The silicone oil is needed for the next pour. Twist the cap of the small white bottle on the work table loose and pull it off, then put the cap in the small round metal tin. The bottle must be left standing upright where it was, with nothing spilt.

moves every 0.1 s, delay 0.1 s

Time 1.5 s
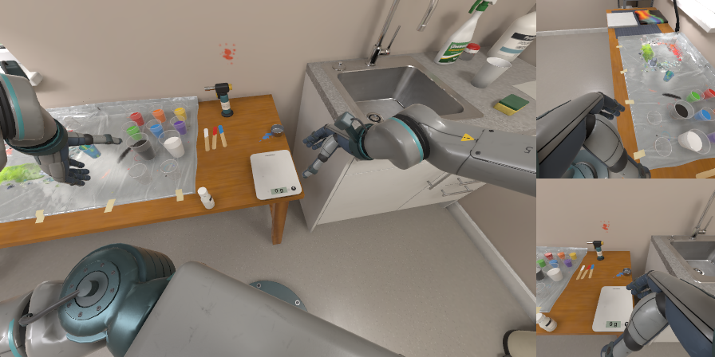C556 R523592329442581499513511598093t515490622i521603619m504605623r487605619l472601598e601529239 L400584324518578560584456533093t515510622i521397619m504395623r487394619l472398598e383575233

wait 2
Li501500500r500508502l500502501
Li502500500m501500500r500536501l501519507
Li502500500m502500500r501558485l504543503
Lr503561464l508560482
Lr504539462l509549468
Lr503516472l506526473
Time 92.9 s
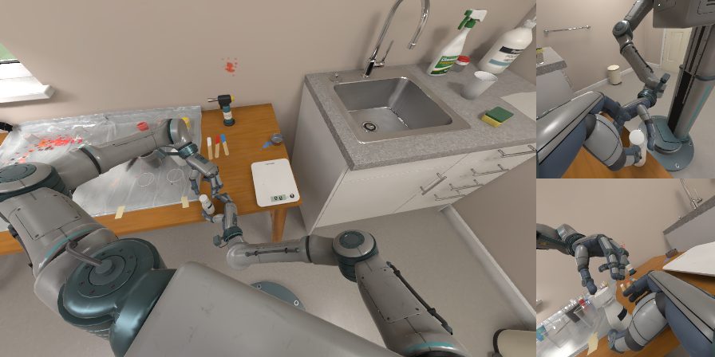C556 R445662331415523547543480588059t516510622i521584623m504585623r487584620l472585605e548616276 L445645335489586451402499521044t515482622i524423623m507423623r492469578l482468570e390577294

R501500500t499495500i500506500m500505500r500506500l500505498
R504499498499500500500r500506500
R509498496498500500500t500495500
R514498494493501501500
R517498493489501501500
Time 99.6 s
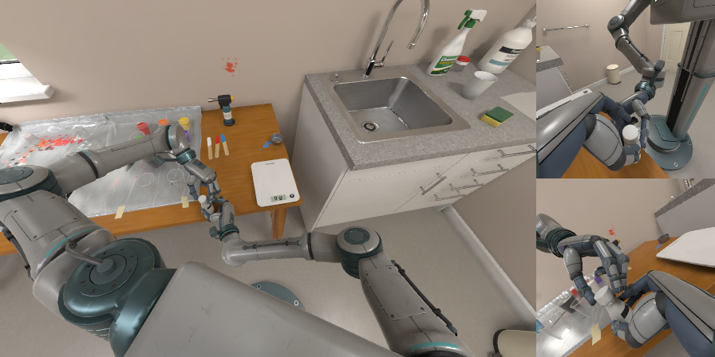C556 R443663330415531542544500590027t517523622i528564623m508567622r492528565l483531557e549614277 L442649332489586451402499521036t515478622i524427623m507425623r492469577l482468570e389577293

Lt500497500i500506500m500504500
Lt500496500i500506500m500504500
Li500506500m500504500
Lt500496500i500507499m500504500
Lt500501500i500502500m500504500
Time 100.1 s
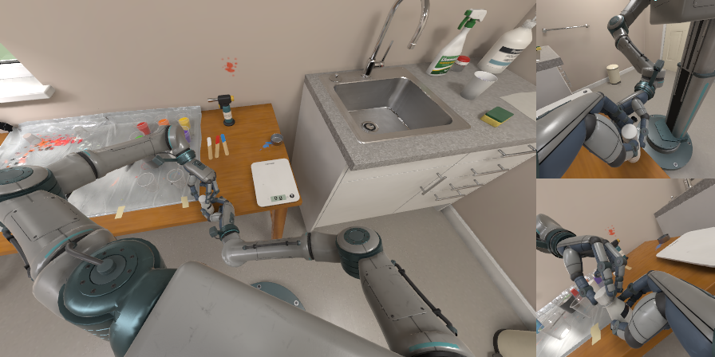C556 R444663330415531542544500590027t518523622i528564623m508567622r492529564l483531557e549614277 L442649332489586451402499521025t515474622i524435623m507431623r491469578l481468571e389577293

Ri492475491 Lm500504501
Lm500504501
Lm500505500
Ri488475491 Lt500497499i499503499m500502499
Lt500492498i499505499m499503498r501500498l501500499
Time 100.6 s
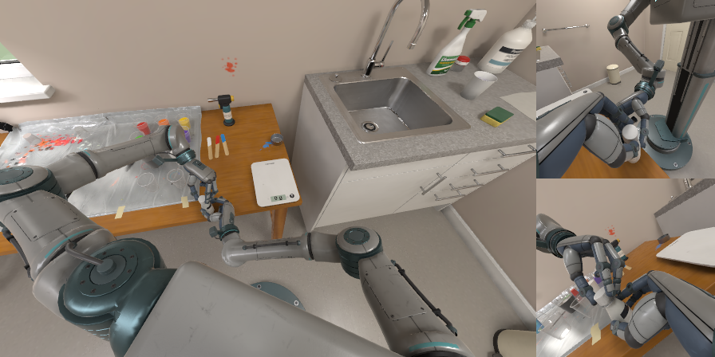C556 R443663330415531542544500590027t518523622i532563622m508566622r492529564l483531557e549614277 L442649332489586451402499521024t515475622i524436623m507436624r491469578l481468571e389577293

Rt505544477 Lt501487497i499507499m499505498r501501496l502501496
Ri496474491 Lt501485496i499508498m499508497
Lt501491498i499506499m500506498r500501496l502501496
Rt506543478i499475492 Lr500501496l502500496
Lr500501496l501500496
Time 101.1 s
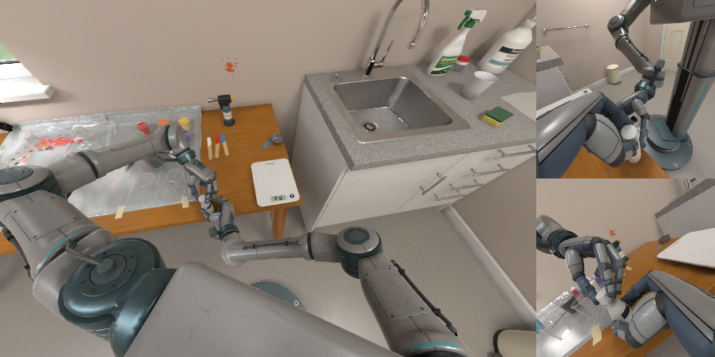C556 R443662330415530542544499590028t517523622i520566623m507566622r492529564l483531557e549614277 L442649332489587451402499521021t515473622i524437623m506436623r492470574l483469566e389577293

Lm500505498r500501496l501501496
Lt501493498i500504499m500504498l501500498
L500500501t500497500i500501500m500501500r500500501l500500501
L500500502t500501500i500499500m500499500r500499502
Lt500503500i500497500m500497500l500500502
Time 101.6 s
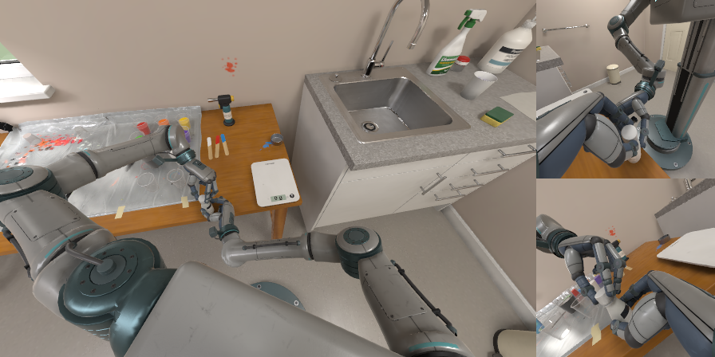C556 R443662330415531542544499590028t518523622i523565623m507566622r492529564l483531557e549614277 L442649332489586451402499521023t515474622i524437623m506436623r492471572l483470562e389577293

Rt503543478i497474491 Lt500504500i500495500m500495500
hold
Lt500493500i500507499m500505500r499499505l499498507
Lt500493500i500510499m500506500
Lt500493500m500506500l499498506
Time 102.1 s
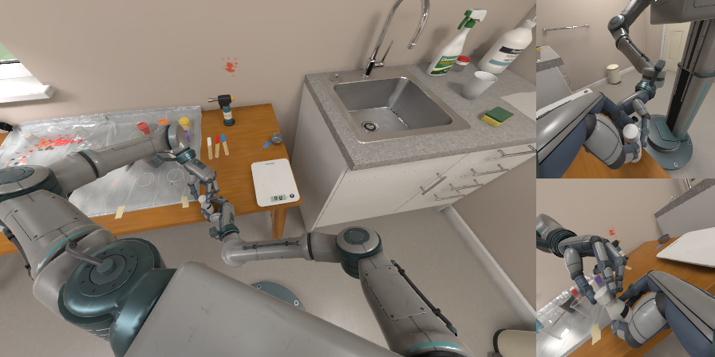C556 R443663330415531542544500590028t518523622i527564623m508566622r492529564l483531557e549614277 L442649332489586451402499521024t515474622i524435623m506434623r492469576l483469567e389577293

Lt500499500i499501500m500506500
Lm500506500
Lt501494498i499503499m500502499
Lt501488497i499507499m500503498r500501497l501500499
Lt501486496i499508498m500505497r500501496l501501496
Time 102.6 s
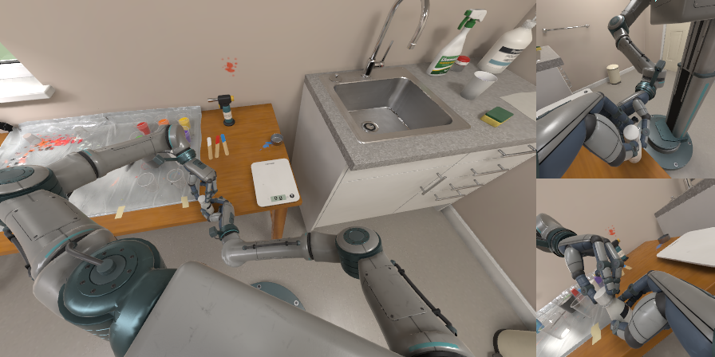C556 R443663330415531542544500590028t518523622i527564623m508566622r492529564l483531557e549614277 L442649332489587451402499521021t515474623i524436623m506438624r491469578l482468570e389577293

Ll502501496
Lt501488497r500501496l502501496
Lr500501496l502500496
Lr500501496l501501496
Lr500501496l501501496
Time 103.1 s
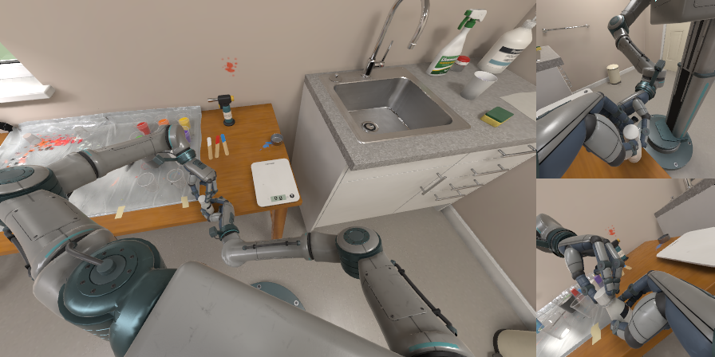C556 R443663330415531542544500590028t518523622i527564623m508566622r492529564l483531557e549614277 L442649332489586451402499521020t514473622i524437623m507438623r491470573l484469563e389577293

Lt502485496i499509498m499507497r500501496l500500497
R500503501 Lt503476491i498514496m499511494r500501496
R500504501 Lt504468486i497519494m499515492r500501496l500499499
Lt504468486r500501496l500500498
Lr500500496
